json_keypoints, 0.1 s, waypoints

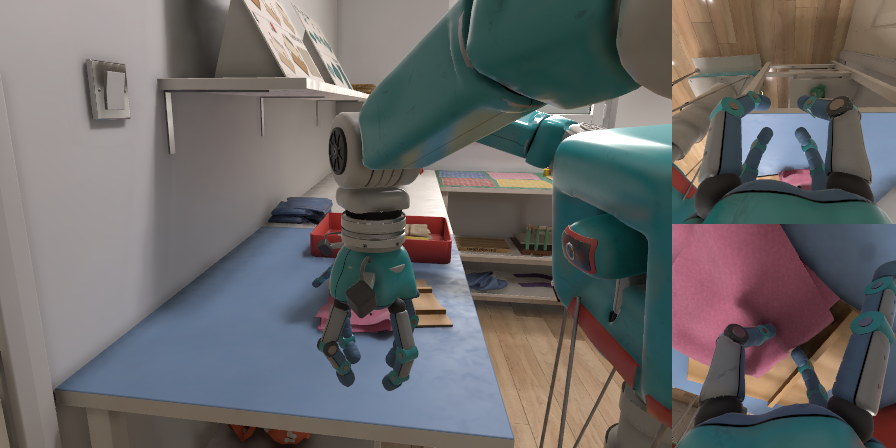R 458 -189 22, 1 1 -100, -13 -99 -1, 29, tips 0 -21 123, 96 0 109, 0 21 123, -97 0 108. L 424 225 120, -1 1 -100, 74 67 0, 43, tips 0 29 123, 28 0 123, 0 -28 123, -28 0 123. Base. Camera 405 646 371, 12 -96 -24, -99 -13 0
{"right": {"points": [457.3, -189.8, 142.5, 461.1, -164.2, 22.7, 454.9, -212.9, 22.2], "thumb": [0.0, -21.1, 123.0], "index": [96.2, 0.0, 108.6], "middle": [0.0, 21.4, 123.4], "ring": [-96.6, 0.0, 108.2]}, "left": {"points": [424.6, 223.8, 239.8, 447.2, 245.8, 119.8, 400.4, 203.3, 119.9], "thumb": [0.0, 28.6, 123.0], "index": [28.3, 0.0, 122.8], "middle": [0.0, -28.1, 122.9], "ring": [-28.1, 0.0, 122.8]}, "base": [0.0, 0.0, 0.000]}

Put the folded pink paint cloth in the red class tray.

{"right": {"points": [458.0, -190.0, 139.7, 461.0, -164.7, 19.8, 455.3, -213.6, 19.5], "thumb": [0.0, -20.3, 123.0], "index": [96.1, 0.0, 108.0], "middle": [0.0, 20.6, 124.0], "ring": [-96.8, 0.0, 108.5]}, "left": {"points": [423.7, 224.0, 240.2, 446.8, 246.9, 120.3, 399.7, 203.5, 120.1], "thumb": [0.0, 29.1, 123.2], "index": [28.3, 0.0, 122.7], "middle": [0.0, -29.2, 122.8], "ring": [-28.4, 0.0, 122.9]}, "base": [0.1, 0.0, 0.000]}
